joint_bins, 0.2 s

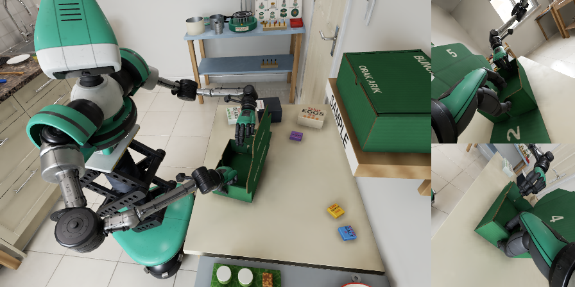R joints 73 54 -72 99 96 -52 -51, 530 -124 45, 18 3 -98, 12 99 5, 3, tips 14 34 123, 20 52 125, 6 52 124, -10 43 56, -22 42 51. L joints 53 29 -31 71 106 -82 -76, 556 94 80, -2 -49 -87, 5 87 -49, 35, tips 15 -22 124, 23 -72 125, 6 -72 125, -10 -40 66, -22 -39 59. Torso joints 191. Base. Camera 681 -636 784, -23 69 -69, 97 20 -11

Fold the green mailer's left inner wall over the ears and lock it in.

128 128 128 128 128 128 128 0 128 128 128 128 128 128 128 128 128 128 128 128 128 128 128 133 122 119 124 130 126 125 92 129 128 128 128 128 128 128 128 128 128 128 128 128 128 128 128 128 128 128
